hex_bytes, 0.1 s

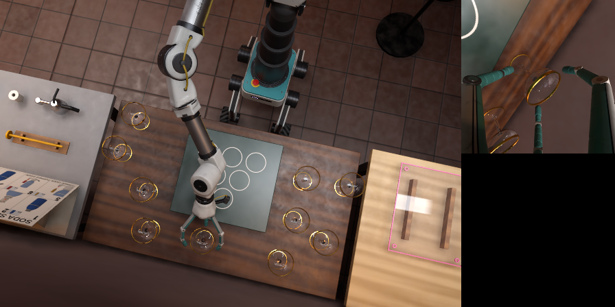R -110 1416 -73, -8 74 -66, -9 -67 -74, 120, tips 0 -67 200, 57 33 200, -57 33 200. Base. Camera 1517, -1 99 17, 100 1 0

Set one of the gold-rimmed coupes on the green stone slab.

8008008008008008004F3800800800800800800800800800800800800
